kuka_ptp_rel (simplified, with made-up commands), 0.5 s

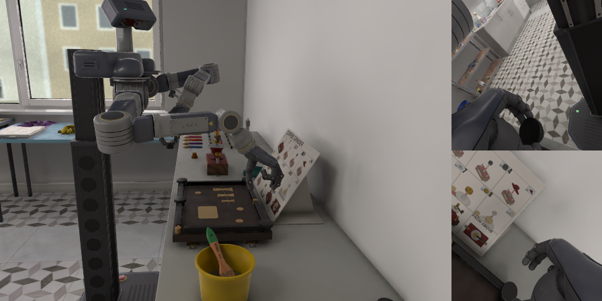R joints 85 79 -88 94 78 -55 2, 495 -416 182, 1 1 -100, 99 11 1, 53, tips 15 13 124, 23 81 125, 6 80 125, -10 40 66, -22 39 60. L joints 10 100 -92 112 124 -56 -45, 197 -74 238, 0 2 -100, 74 68 1, 36, tips 15 -20 124, 23 -71 125, 6 -71 125, -10 -43 56, -22 -42 51. Torso joints 607. Base. Camera 279 -1375 555, 10 96 -26, 99 -10 2

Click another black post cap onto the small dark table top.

R: PTP_REL {A1 0.09, A2 -0.05, A3 0.00, A4 -0.07, A5 0.11, A6 0.03, A7 -0.20}
R: GRIP(53.1)
L: PTP_REL {A1 -3.29, A2 -10.29, A3 -15.57, A4 -2.94, A5 -11.70, A6 10.70, A7 -3.98}
L: GRIP(21.1)
